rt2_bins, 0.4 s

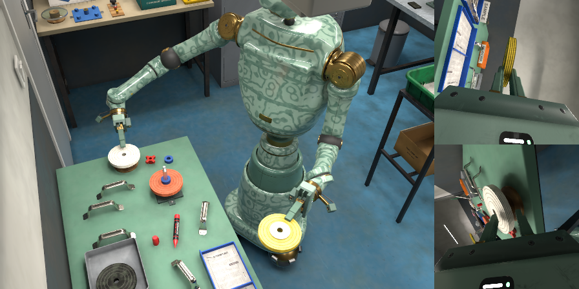R 551 -420 51, 52 65 -55, -33 -44 -83, 38. L 552 347 203, 100 4 0, 0 0 100, 13. Base. Camera 1263 638 1220, -57 -45 -69, -62 78 0

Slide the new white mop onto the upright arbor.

0 131 131 125 128 128 128 167 128 128 128 128 128 128 254 128 128 128
